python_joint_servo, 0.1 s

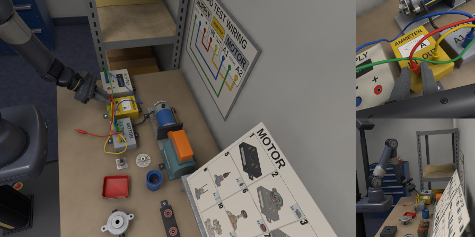R joints -41 37 127 72 -43 -21, 419 124 78, 73 -22 -64, -27 -96 1, 20. Torso joints 541. Base. Camera 430 -483 765, 28 53 -80, 94 -31 12
arm.servo_j([-0.722, 0.650, 2.213, 1.249, -0.751, -0.363])
arm.gripper.move(0.020)
torso.move(0.541)
base.move(0.000, 0.000, 0.000)

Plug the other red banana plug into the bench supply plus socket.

arm.servo_j([-0.734, 0.629, 2.220, 1.277, -0.748, -0.384])
arm.gripper.move(0.026)
